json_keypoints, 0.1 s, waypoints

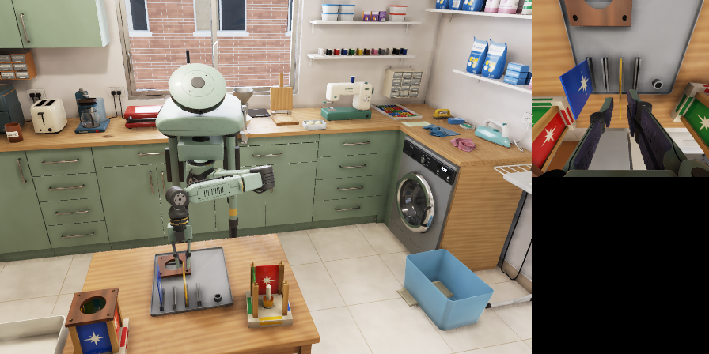R 687 -53 916, 24 3 -97, -11 99 0, 22. Base. Camera 1821 122 1803, -90 10 -43, 10 99 2
{"arm": {"points": [658.4, -56.3, 1032.7, 689.5, -73.5, 916.2, 684.7, -31.7, 916.3]}, "base": [0.0, 0.0, 0.000]}

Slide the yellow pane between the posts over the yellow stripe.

{"arm": {"points": [660.0, -54.8, 1028.7, 691.2, -72.3, 912.2, 686.2, -30.6, 912.2]}, "base": [-0.1, 0.2, 0.000]}
